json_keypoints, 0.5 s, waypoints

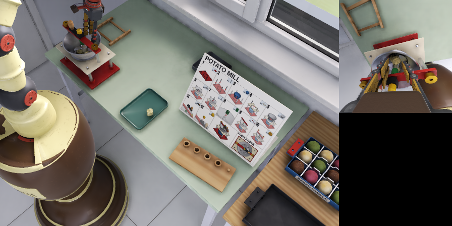R 514 7 199, -11 22 -97, -62 -78 -11, 41. Base. Camera -389 -692 1254, 50 18 -85, 33 -94 0
{"arm": {"points": [527.2, -19.3, 315.7, 533.0, 31.2, 202.8, 494.9, -16.5, 196.2]}, "base": [0.0, 0.0, 0.000]}

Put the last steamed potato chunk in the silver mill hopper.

{"arm": {"points": [502.8, -73.9, 384.3, 511.9, -24.3, 270.3, 470.7, -77.3, 263.9]}, "base": [0.1, 0.2, 0.000]}
